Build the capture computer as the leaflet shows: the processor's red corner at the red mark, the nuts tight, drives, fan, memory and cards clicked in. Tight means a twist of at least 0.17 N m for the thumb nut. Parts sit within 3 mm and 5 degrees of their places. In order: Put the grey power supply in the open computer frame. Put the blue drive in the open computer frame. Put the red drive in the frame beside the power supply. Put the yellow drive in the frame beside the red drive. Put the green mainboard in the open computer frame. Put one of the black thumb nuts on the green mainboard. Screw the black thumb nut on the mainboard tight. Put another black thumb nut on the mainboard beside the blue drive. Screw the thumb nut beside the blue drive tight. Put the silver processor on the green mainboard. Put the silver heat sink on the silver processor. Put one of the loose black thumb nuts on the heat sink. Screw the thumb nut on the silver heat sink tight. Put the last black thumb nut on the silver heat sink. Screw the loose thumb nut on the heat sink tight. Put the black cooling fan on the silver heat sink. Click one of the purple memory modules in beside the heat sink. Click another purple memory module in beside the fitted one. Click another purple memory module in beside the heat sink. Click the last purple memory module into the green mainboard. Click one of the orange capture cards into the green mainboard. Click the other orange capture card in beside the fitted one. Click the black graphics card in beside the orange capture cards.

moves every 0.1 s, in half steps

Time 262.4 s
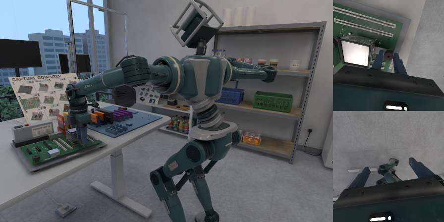C516 R620564616500600500592500460110e662525555 L413591438501600501576500435028e477513405

L502448500e513498497
L501434502e513498497
L500430508e506494499
L501444521e498494501
L501462537
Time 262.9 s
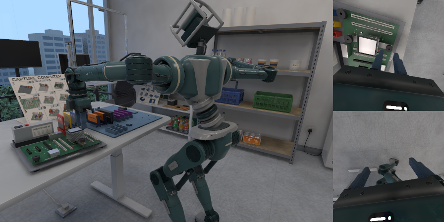C516 R620564616500600500592500460110e662525555 L413574440500600501576500435028e479511405

L501482564500502498500
L503496591
L505504610500504500500
L505506620500504500500
L506506625500504500500
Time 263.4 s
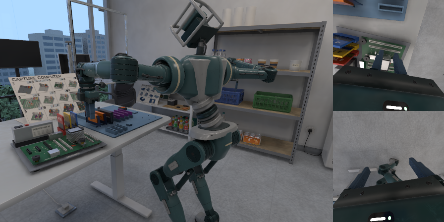C516 R620564616500600500592500460110e662525555 L414572465501600500574500433028e464512410

L506506625500504500500
L506506625502506500500
L505506620502506499500
L505506620500506500500
L506506625500506500500
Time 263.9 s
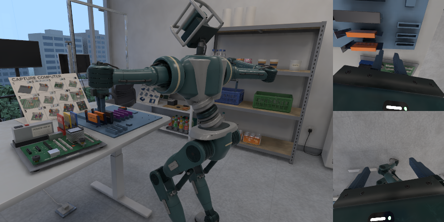C516 R620564615500600500592500460110e662525555 L416574499501600500570499429028e439521428

L504506624502504500500
L504506622502506500500e437530609
L504506622500506500500e449524613
L504506622500506500500
L506514623500506500500
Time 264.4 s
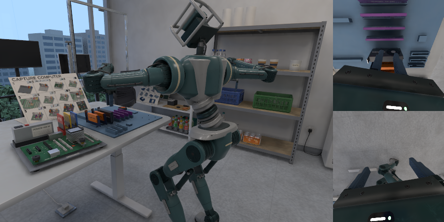C516 R620563616500600500592500460110e662525555 L417576533501600500567499425028e423530459

L505520620501506502500
L506522623502506500500
L505524620502504500500
L504526616502504500500
L502526612502504500500
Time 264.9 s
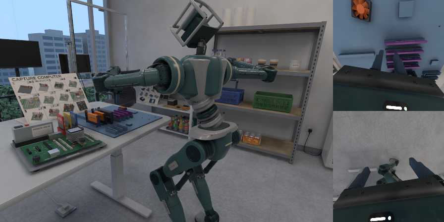C516 R620564616500600500592500460110e662525555 L419582566501600500563499422028e423535492

L502524603501504502500
L503522593501504502500
L502522579
L501522566502502500500
L498518553
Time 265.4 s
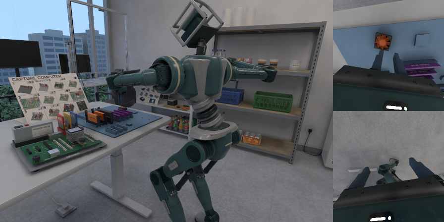C516 R620564616500600500592500460110e662525555 L420588591501600500561499421028e432536517

L499514539
L499508522
hold
hold
hold
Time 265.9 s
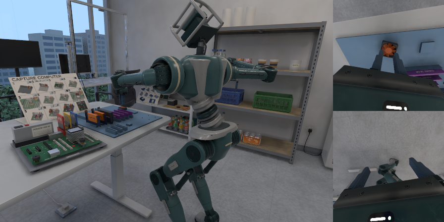C516 R620564616500600500592500460110e662525555 L420590596501600500561500421028e435536523

hold
L500500500500500500538
hold
hold
hold
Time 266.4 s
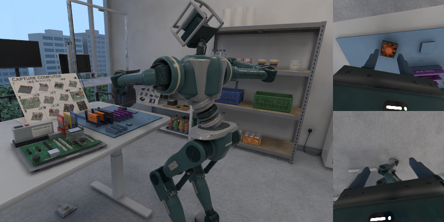C516 R620564616500600500592500460110e662525555 L420590596500600500561500421056e435536523

hold
hold
hold
hold
L500514500
L502528500
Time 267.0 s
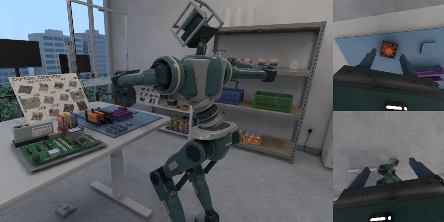C516 R620564616500600500592500460110e662525555 L420592596500600500561500421066e435537523

L502534500e502508500
L500532498
L500524500
L500520500
hold
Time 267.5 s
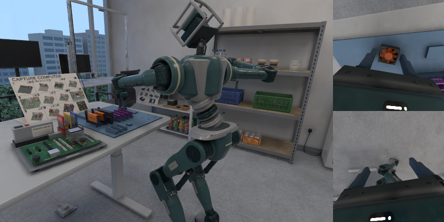C516 R620564616500600500592500460110e662525555 L420599596500600500561500421066e436539523

hold
L500500500
hold
L500500500500500500460
L500500500500500500460
L500500500500500500460
